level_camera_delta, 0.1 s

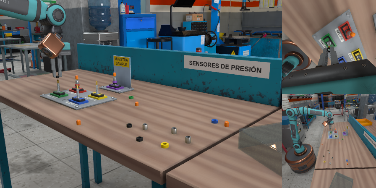R -336 201 1129, 0 100 0, 91 0 41, 10. Camera 296, -1 25 97, 100 2 0

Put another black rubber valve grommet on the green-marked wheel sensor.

R500507499500496500499
